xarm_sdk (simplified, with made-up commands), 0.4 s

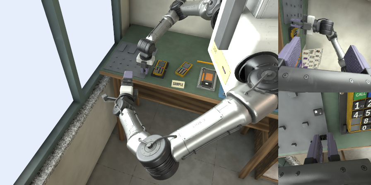R 350 -325 893, 0 0 -100, -93 36 0, 14. L 445 -81 1045, -12 -99 0, 0 0 100, 94. Base. Camera 433 661 1787, -3 -67 -74, -100 4 1
right.set_servo_cartesian([350.1, -324.6, 893.2, 179.9, -0.1, -110.9])
right.set_gripper_position(124)
left.set_servo_cartesian([445.0, -80.8, 1044.8, 90.1, -0.2, -7.1])
left.set_gripper_position(850)
base.move(0.0, 0.0, 0.0)

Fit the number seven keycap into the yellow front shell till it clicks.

right.set_servo_cartesian([298.0, -326.7, 908.9, 179.8, -0.1, -110.9])
right.set_gripper_position(90)
left.set_servo_cartesian([444.9, -81.2, 1044.9, 90.1, -0.2, -7.1])
base.move(-0.1, -0.2, 0.0)
